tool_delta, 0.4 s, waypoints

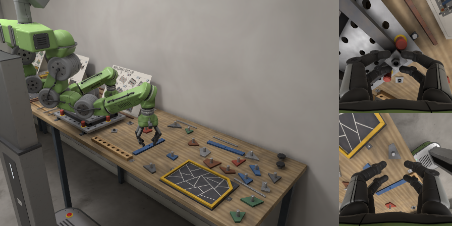R -100 719 1259, -1 100 0, -97 -1 -24, 37, tips 19 -27 147, 18 27 147, -18 26 146, -18 -26 146. L -370 800 1804, 0 100 0, 100 0 5, 18, tips 19 18 131, 18 -17 130, -18 -15 130, -18 16 131. Base. Camera 873, 0 41 91, 100 0 0

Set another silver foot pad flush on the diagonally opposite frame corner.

R500500500500500500499t500501500i500499500m500499500r500500500 L496503507498500499485t500492496i500512494m500511494r500487493 B500500500
